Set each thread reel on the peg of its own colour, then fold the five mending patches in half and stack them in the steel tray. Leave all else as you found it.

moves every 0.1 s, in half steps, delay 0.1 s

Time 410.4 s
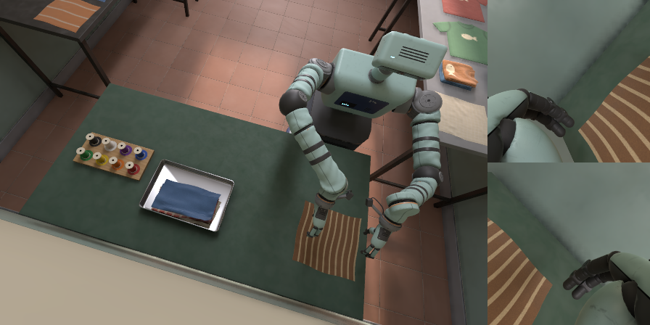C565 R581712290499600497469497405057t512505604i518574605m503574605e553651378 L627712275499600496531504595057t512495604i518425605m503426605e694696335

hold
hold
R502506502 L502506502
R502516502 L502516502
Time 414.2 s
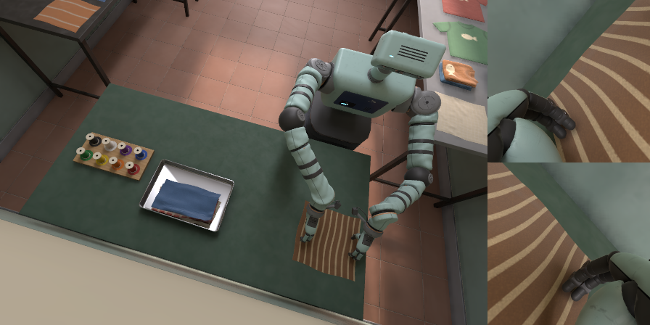C565 R583739288499600497470497405052t512506604i518570605m503572605e556666372 L629739273499600497530503595052t512494604i518430605m503429605e697709339

R497502496t501518499i500491500m500495500 L497500496t501482498i500510499m500506499
R497500496t501502500i500498500 L497500496t500494500i500503500m500504500
R497502494t501512500i500494500m500496500 L499500496t501489499i500506499m500504500
R497502494t501500500i500501500m500498500 L499500496t500501501i500499501m500501501
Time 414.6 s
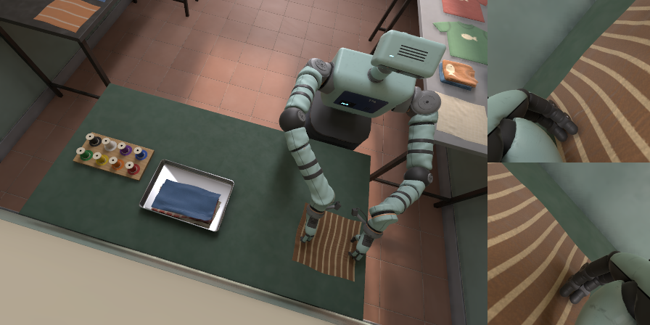C565 R583739287500600497470497405044t512510604i518565605m503567605e557667372 L629739273500600498530502595040t513487604i518436605m503433605e696708339

R497502496t501508500i500496500m500498500 L497500496t500495500i500502500
R497502496t502522497i500489498m500494499 L497500496t501482497i500510498m500505499
R497502496t500501500i500498500m500495500 L499500496t500499500i500503500m500505500
R497502494t501512498i500494499m500495499 L499500494t500497500m500501500
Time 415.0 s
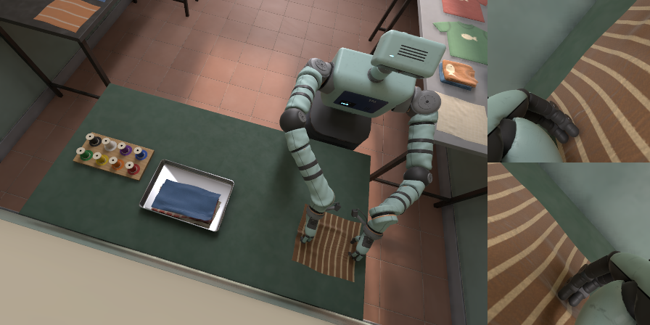C565 R582739286499600497470497405031t513516604i518557604m503563605e557667372 L628739272500600498530502595029t513481604i518442604m503437605e695708339

R497502494t502525493i499485496m500491498 L497500496t501490498i500505499m500504499
R498502498t504540484i499476491m501487496 L500500498t500497500i500501500m500503500
R498502498t504534485i499479491m501487496 L499500496t501489498i500505499m500504500
R500500498t502518491i499486494m500491497 L499500496t500502501i500498501m500500501
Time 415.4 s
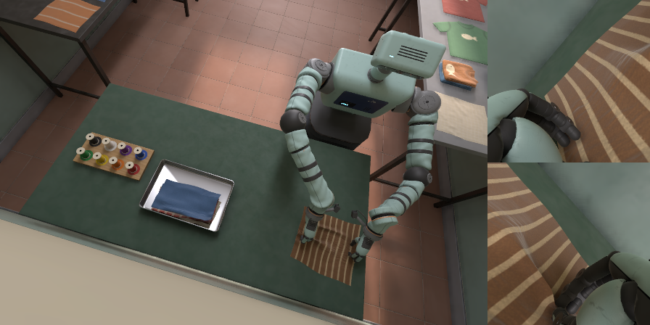C565 R582739285499600497470497405000t514538598i518546602m504551602e558668371 L628739270500600498530502595026t513480604i518444604m503440605e694707339

R500504498t501507498i499489496m500496500 L500500498t500498500i500500501m501500500
R498502498t501498503i498496500m500499502 Lt501484496i499508498m500505499
Rt501493505i498502503m500500503 Lt500499500i500500501m500502500
Rt501481507i500515505m500508503 Lt500493499i500503500m500502500
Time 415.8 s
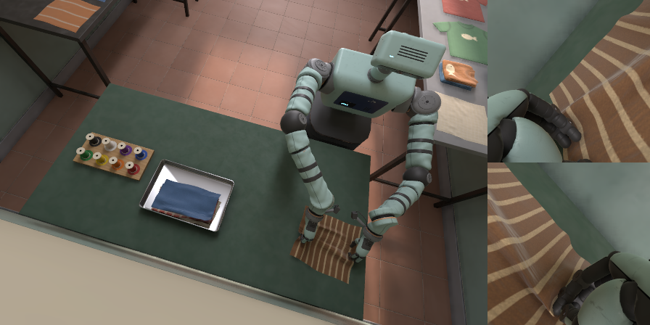C565 R582740284499600497470497405000t512543598i518539601m504546602e558669371 L628739270500600498530502595016t513474603i517448604m503443604e693707339

Rt502480506i500522504m500512502 Lt499506502i500495501m500500501
R500498502t503479505i500524503m500513502 L500496502
Rt501487503i499519502m500510502 Lt499507501i500496500
Rt501489502i498512501m500503501 Lt499507501
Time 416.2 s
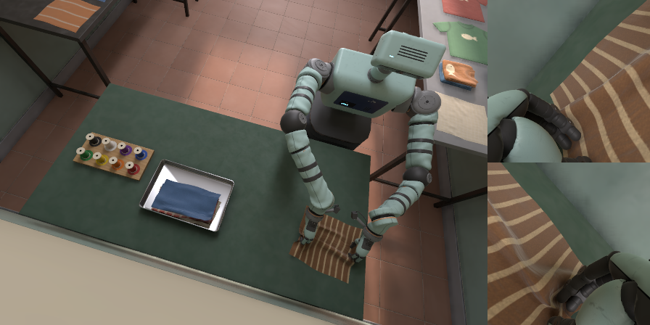C565 R582739284499600497470497405019t513526603i518558605m504558605e558668371 L628739270500600497530503595019t513476604i517444605m503444605e693707339

Rt501490502m500500501
Ri500502500
Rt500490501i500499500m500499500 Lt500505501
Ri501497500
Rt500491501i501495500
Ri501494500m499499499
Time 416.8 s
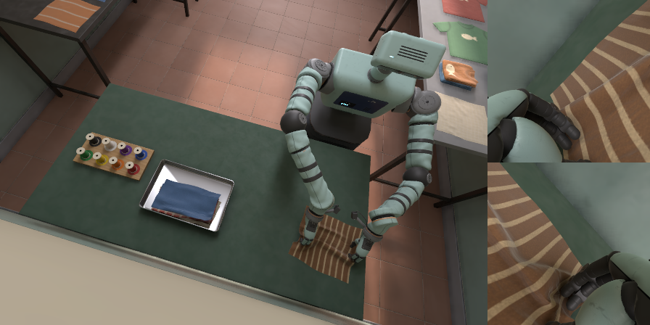C565 R581739284499600497470497405026t513522604i517565606m504558606e558668371 L627739270500600497530503595022t513478605i517443605m503444605e693707339

Rt500491502i501494500m499498500
Ri500495500
Ri500495500m500499500
hold
